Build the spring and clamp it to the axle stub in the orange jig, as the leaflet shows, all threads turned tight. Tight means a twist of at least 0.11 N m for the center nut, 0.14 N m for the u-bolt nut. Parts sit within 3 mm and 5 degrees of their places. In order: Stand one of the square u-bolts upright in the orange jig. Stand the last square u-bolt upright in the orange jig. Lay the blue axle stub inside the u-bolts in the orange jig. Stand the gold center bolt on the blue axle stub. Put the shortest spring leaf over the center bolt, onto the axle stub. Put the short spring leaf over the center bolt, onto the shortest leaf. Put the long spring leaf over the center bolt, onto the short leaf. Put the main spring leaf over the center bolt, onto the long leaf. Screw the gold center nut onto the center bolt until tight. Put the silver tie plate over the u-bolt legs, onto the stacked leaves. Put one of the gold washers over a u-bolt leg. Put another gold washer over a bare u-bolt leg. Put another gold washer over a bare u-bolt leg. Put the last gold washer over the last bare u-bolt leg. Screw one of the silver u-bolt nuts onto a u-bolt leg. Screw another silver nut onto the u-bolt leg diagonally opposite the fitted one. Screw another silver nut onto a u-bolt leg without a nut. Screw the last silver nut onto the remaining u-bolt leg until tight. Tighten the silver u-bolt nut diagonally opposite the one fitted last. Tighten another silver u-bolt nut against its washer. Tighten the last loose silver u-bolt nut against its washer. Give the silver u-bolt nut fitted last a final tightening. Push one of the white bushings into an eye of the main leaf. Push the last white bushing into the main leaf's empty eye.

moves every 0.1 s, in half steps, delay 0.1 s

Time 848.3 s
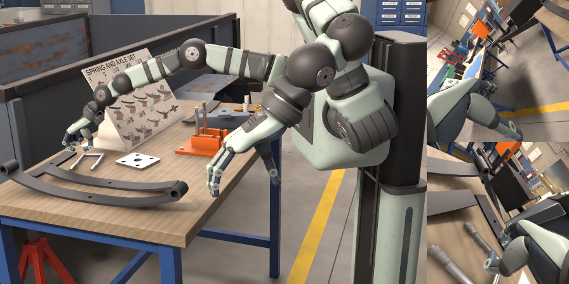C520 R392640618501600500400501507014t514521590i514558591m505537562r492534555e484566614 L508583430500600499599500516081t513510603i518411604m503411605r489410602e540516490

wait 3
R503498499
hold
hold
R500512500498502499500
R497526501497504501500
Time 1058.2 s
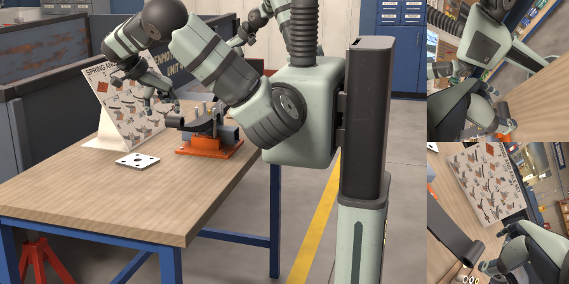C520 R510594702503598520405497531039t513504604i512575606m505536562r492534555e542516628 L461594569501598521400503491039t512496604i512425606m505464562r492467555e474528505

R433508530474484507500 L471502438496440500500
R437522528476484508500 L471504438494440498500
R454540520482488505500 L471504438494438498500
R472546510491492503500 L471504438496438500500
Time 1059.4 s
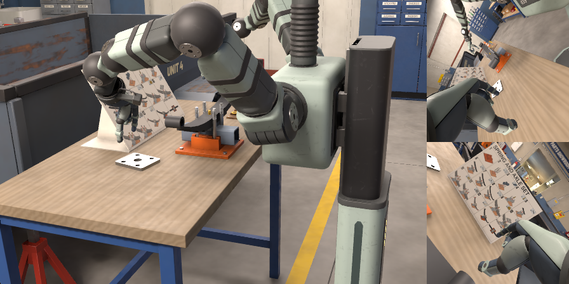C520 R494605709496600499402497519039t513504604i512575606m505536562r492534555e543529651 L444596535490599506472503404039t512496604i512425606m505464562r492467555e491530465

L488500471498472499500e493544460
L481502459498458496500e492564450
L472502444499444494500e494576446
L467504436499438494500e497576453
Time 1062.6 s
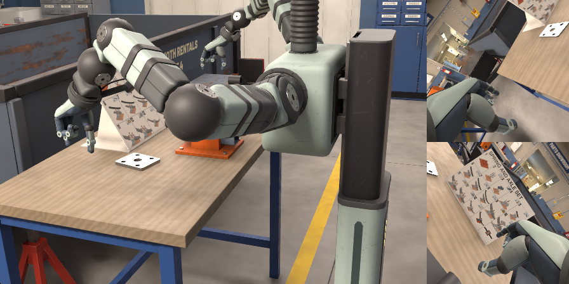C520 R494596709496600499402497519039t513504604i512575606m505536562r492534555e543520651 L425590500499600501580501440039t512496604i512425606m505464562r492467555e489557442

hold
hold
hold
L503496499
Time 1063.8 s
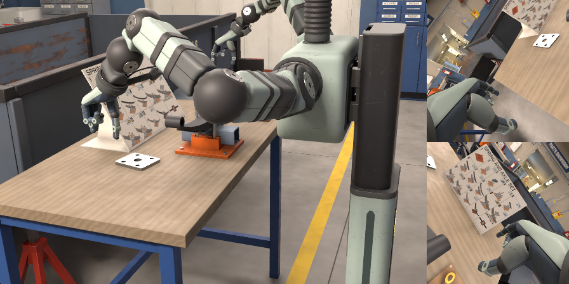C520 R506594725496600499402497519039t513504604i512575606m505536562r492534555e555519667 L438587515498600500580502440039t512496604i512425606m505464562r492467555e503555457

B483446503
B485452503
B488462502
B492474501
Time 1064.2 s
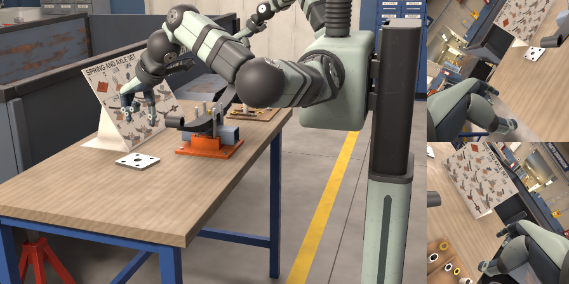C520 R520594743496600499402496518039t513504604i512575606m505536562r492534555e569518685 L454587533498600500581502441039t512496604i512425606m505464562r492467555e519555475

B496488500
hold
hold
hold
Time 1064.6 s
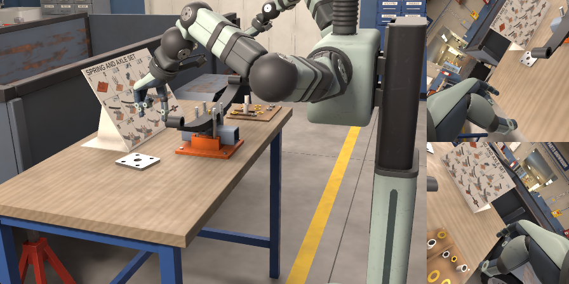C520 R525594749496600499402497518039t513504604i512575606m505536562r492534555e574518691 L459587539498600500581501441039t512496604i512425606m505464562r492467555e524555481

hold
hold
hold
hold
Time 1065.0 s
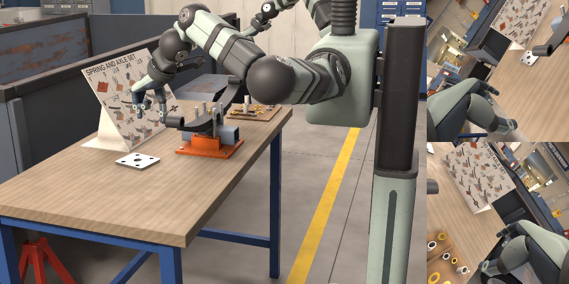C520 R524594748496600499402497518039t513504604i512575606m505536562r492534555e574518691 L458588538499600501581501441039t512496604i512425606m505464562r492467555e524555481

hold
R501498498
hold
R503506499t500502500i500498500
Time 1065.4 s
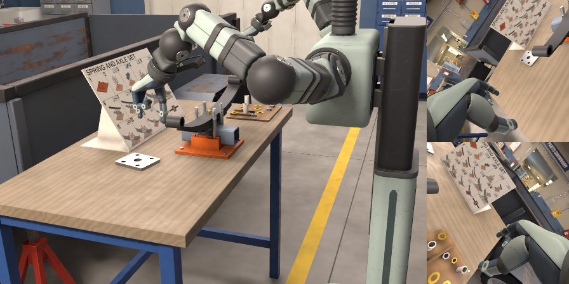C520 R524594748496600499402497518039t513504604i512575606m505536562r492534555e574518691 L459587538499600501581501441039t512496604i512425606m505464562r492467555e524555481

R503520499500498500500t500506500i500495500
R501540498t500509500i500492500
R500564500500496500500t500511500i500490500
R500584500500494500500t500510500i500489500
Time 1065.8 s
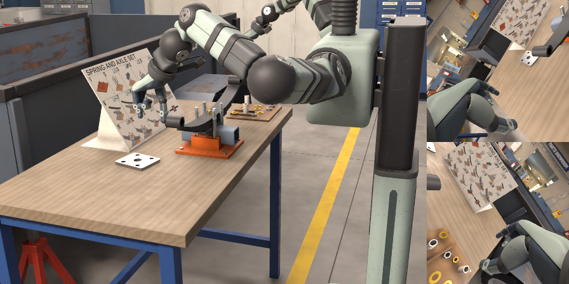C520 R524597748497600499401497517035t512507604i512572606m505536562r492534555e573520692 L459587538499600501581502441039t512496604i512425606m505464562r492467555e524555481

R500598500500494500500t500502500i500497500
R500604500500492500500t501512498i502487498m500500499r500500499
R500604500500492500500t500499500i500497500m500500501r500499500
R501594498500494500500t500502500
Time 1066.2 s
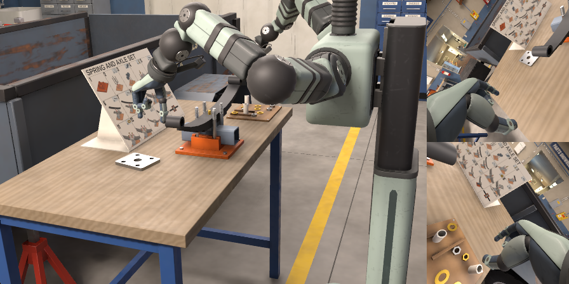C520 R524618748497600499401497512019t513517604i513561605m505536562r492534555e569530699 L459587538499600501581501441039t512496604i512425606m505464562r492467555e524555481

R501578498500496500500t500505499i500495499m500501500
R501558498t500501500i500501500m500501500
R501538498502498501500
R501522498
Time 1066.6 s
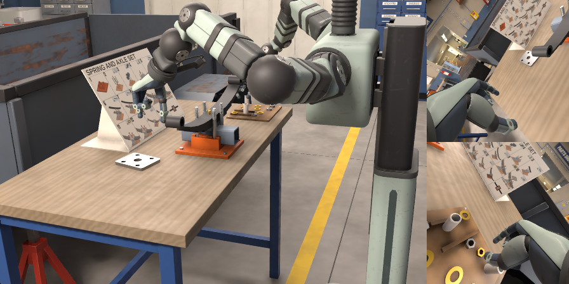C520 R524634748497600499400497509012t513521604i513556605m505537562r492533555e566542705 L459587538499600501581501441039t512496604i512425606m505464562r492467555e524555481

R501510498
hold
hold
hold
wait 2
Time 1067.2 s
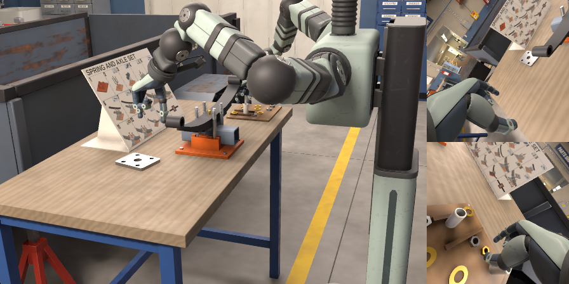C520 R524639748497600499400497508015t513520604i513558605m505537562r492533555e566544706 L459587538499600501581502441039t512496604i512425606m505464562r492467555e524555481

hold
R503502499500486500500
R504506500500472500500
R505514503500466500500
R503520502500466500500
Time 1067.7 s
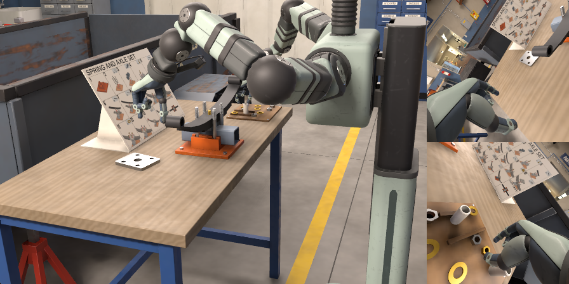C520 R524639748497600499400497498015t513520604i513559605m505537562r492533555e567547707 L459587538499600501581501441039t512496604i512425606m505464562r492467555e524555481

R504522500500476500500
R503518499
R501510498
hold
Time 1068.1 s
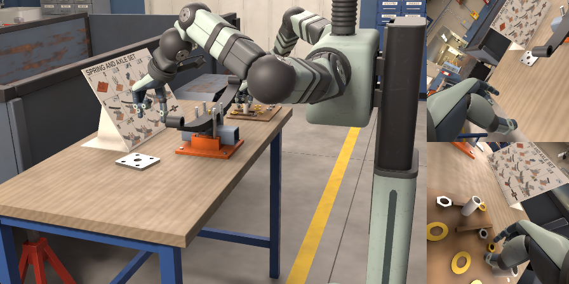C520 R524644749497600498402497481015t513520604i513559605m505537562r492533555e569556711 L459587538499600500581501441039t512496604i512425606m505464562r492467555e524555481

hold
R503500499
Rt500501500i499499500
Rt500504500i499496500
Ri500495500
Ri500495500
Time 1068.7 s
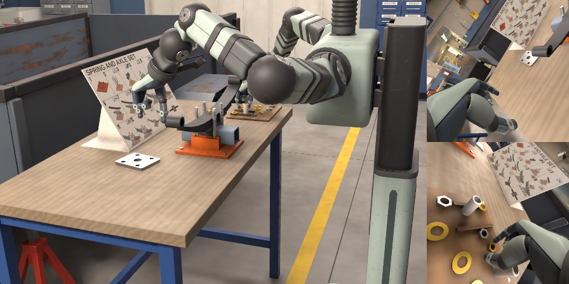C520 R524644749497600498402497482014t513520604i512558605m505537562r492533555e569556711 L459587538499600501581502441039t512496604i512425606m505464562r492467555e524555481

Rt500504500i501495500
Ri500495500
Rt500504500i501495500
Rt500504500
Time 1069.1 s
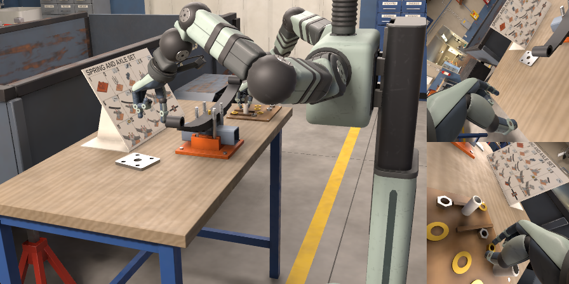C520 R524644749497600498402497482008t513523604i513551606m505537562r492533555e569556711 L459587538499600501581502441039t512496604i512425606m505464562r492467555e524555481

Ri501496499r500501500
Rt501508498i501492497m500499498r500501498
Rt501512496i501489495m500500497r500500497
R501498498i501490496r500500497
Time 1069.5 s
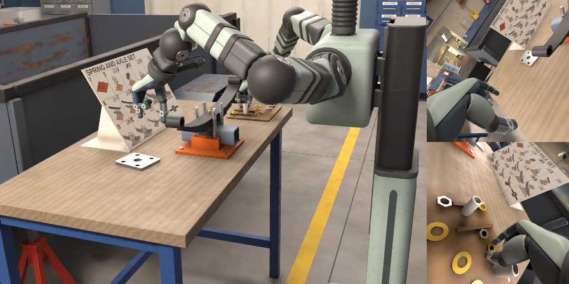C520 R524644749497600498402497482007t513524605i513549605m505537561r491534554e569556711 L459587538499600501581502441039t512496604i512425606m505464562r492467555e524555481

R501494498t501513496i502489496m500500497
R501488498i502489497m500500497r500500498
R503484499r500500498
R501480498
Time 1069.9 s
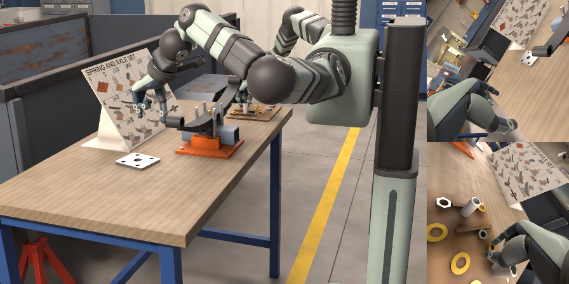C520 R524643748497600498402497482006t512525604i513550605m505537558r492534552e569555711 L459587538499600500581501441039t512496604i512425606m505464562r492467555e524555481

R501478498m500500497r500500498
R501482498
Rt502512497r500501498
R501496498m500500498r500501498
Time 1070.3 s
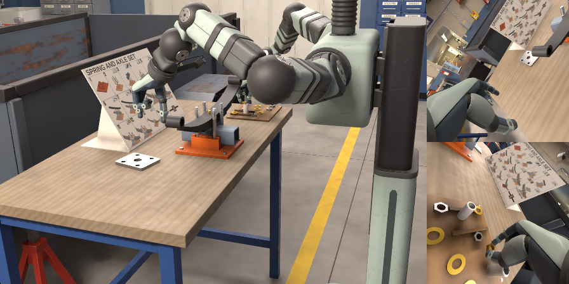C520 R524639748497600498402497482006t512525604i514550606m506537555r492534549e569552710 L459587538499600501581501441039t512496604i512425606m505464562r492467555e524555481

hold
hold
R503498499e509498504
R502498501m500501499r500501499e526492507
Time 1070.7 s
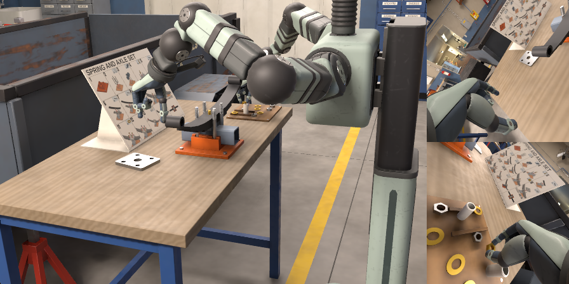C520 R524639748497600498402497482006t513525604i514550606m506537553r492535548e569552710 L459587538499600501581501441039t512496604i512425606m505464562r492467555e524555481

R503498502e538488510
Re543490511
Re543494511
R503500499500502500500e543498511
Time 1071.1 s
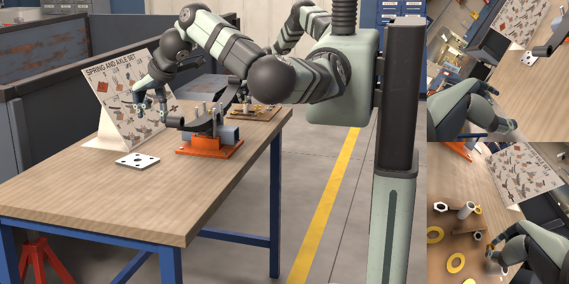C520 R524639749497600498402497481006t513525604i514550606m506538552r491536547e576550712 L459587538499600501581501441039t512496604i512425606m505464562r492467555e524555481

Re543502511
Re541506510
Re540510509
Re537516509
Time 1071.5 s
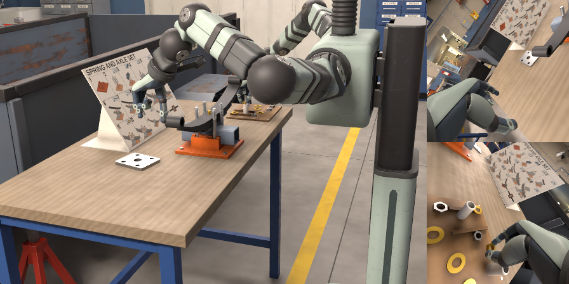C520 R524639748497600498402497482006t513525604i514550606m506538552r491536547e586550714 L459587538499600501581501441039t512496604i512425606m505464562r492467555e524555481

R503500499e532520509
R502498501e531524508
R503482499
R503462499
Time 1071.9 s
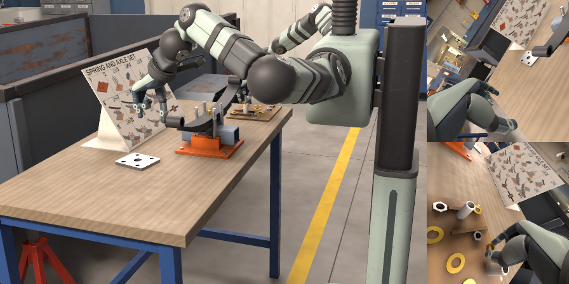C520 R524639749497600498402496481006t513525604i514550606m506538552r491536547e594553716 L459587538499600500581501441039t512496604i512425606m505464562r492467555e524555481

R501432498
R501408498
R499390497
R497386493500496500500
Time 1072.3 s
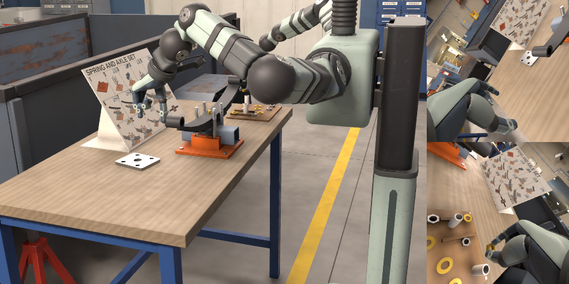C520 R524626749497600498402497481006t513525604i514550606m506538552r491536547e597547714 L459587538499600500581501441039t512496604i512425606m505464562r492467555e524555481

R490402479500486500500
R478428464498474499500
R464458448498458499500
R456482436499448502500
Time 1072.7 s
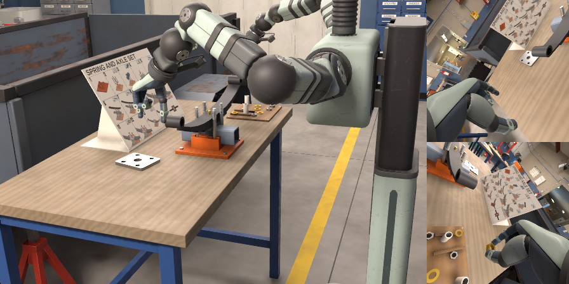C520 R521606745497600498404497472006t513525604i514550606m506538552r491536547e597537710 L459587538498600501581502441039t512496604i512425606m505464562r492467555e524555481

R451496428499444502500
R451498425500442500500
R451498425500440500500
R453498425500440500500
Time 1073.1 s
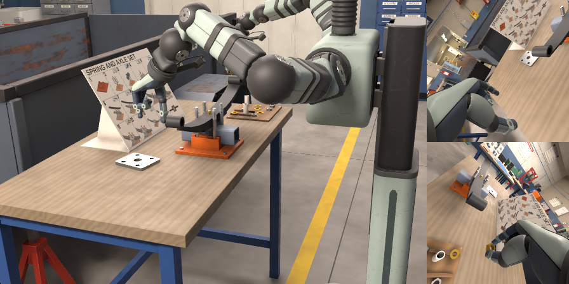C520 R510604728498600496427496432006t513525604i514550606m506538552r491536547e585536708 L459587538499600500581501441039t512496604i512425606m505464562r492467555e524555481

R454498423500442500500
R457498422499442502500
R463498421499442502500
R465498421500442500500
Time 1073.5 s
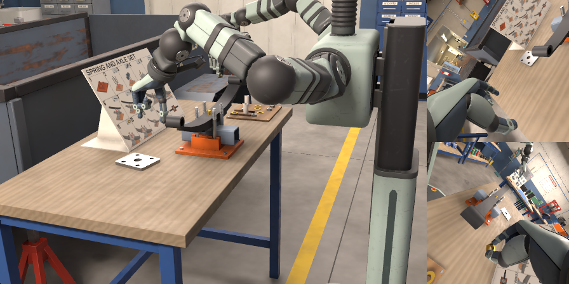C520 R500603712500600495462495407006t513525604i514550606m506538552r491536547e570537704 L459587538499600501581501441039t512496604i512425606m505464562r492467555e524555481

R470498417500442500500
R476498416500442500500
R483498415500442500500
R487498413500442500500t503512497
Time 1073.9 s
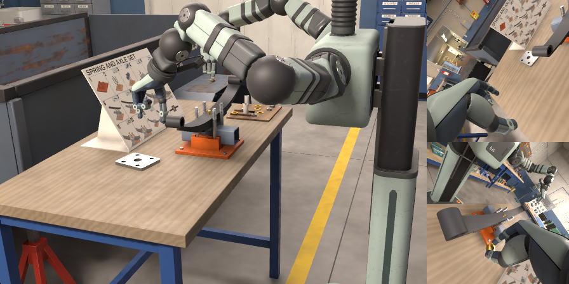C520 R494603697501600495499495400006t513525604i514550606m506538552r491536547e557539697 L458587538499600501581501441039t512496604i512425606m505464562r492467555e524555481

R492500412500442500500
R495500411498442499500
R500498412498444499500e456492443
R501498410500444500500e461488439
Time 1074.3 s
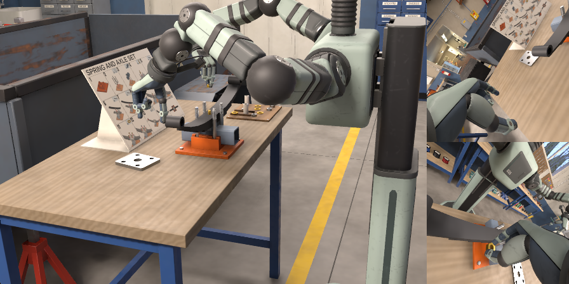C520 R491603676504600496546495412006t514525605i514550606m506538552r491536547e547538688 L459587538499600501581501441039t512496604i512425606m505464562r492467555e524555481

R504498410500444500500
R504500410500444500500
R504502412500446500500
R504504417500448500500
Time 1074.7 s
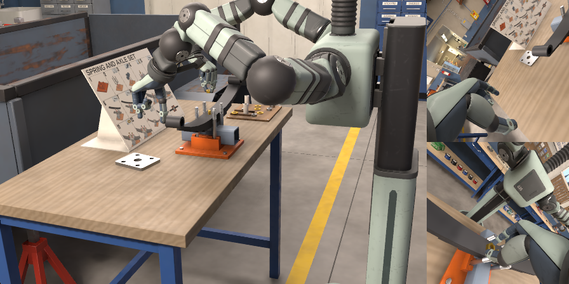C520 R492603656505600498578495438006t514525605i514550606m506538552r491536547e539536674 L458587538499600501581502441039t512496604i512425606m505464562r492467555e524555481

R502514430500456500500
R502528449499466502500t500512497i502488496
R503532473499482502500
R504526491500494500500
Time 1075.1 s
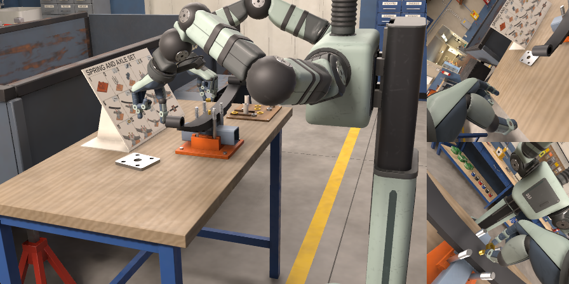C520 R492608643505600499593495464006t514525605i514550606m506538552r491536547e533537661 L458588538499600501581502441039t512496604i512425606m505464562r492467555e524555481

R503516499500498500500
hold
R502502501
hold
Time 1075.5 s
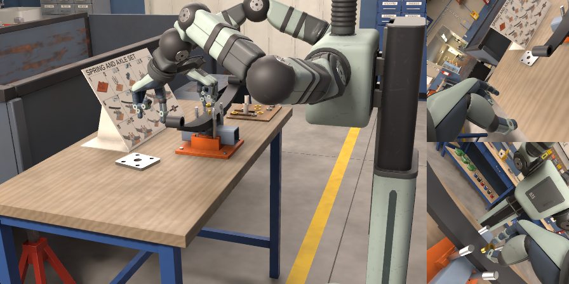C520 R492611642505600499594495465006t513525605i514550606m506538552r491536547e532539659 L459587538499600501581501441039t512496604i512425606m505464562r492467555e524555481

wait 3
R504498500
hold
R506504499
R507510500503500499500
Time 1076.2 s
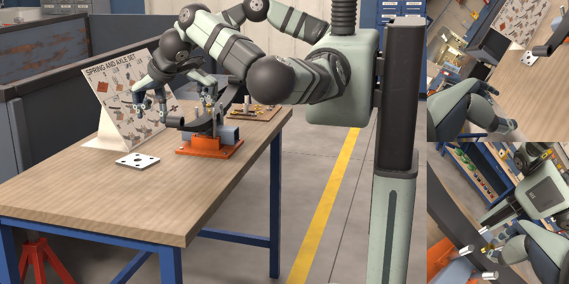C520 R492611642505600499593495465006t513525605i514550606m506538552r491536547e532539659 L458587538499600501581502441039t512496604i512425606m505464562r492467555e524555481

R507514500
R504516500
R503514499
R502512501
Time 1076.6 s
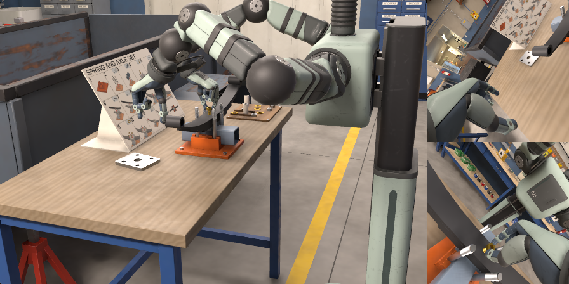C520 R492614642505600500593495465006t513525605i514550606m506538552r491536547e531540658 L458587538499600501581502441039t512496604i512425606m505464562r492467555e524555481

hold
R503502502
hold
hold
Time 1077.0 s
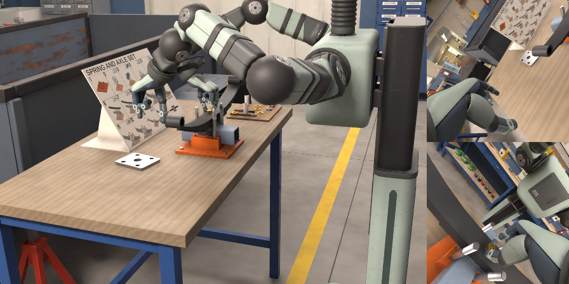C520 R492615642505600500593495465006t513525605i514550606m506538552r491536547e530541658 L458587538499600501581502441039t512496604i512425606m505464562r492467555e524555481

hold
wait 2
R502502504496546502500t502514495i501485494
R501504506495594504500t503518494i502481492
R503502507496614502500t503518493
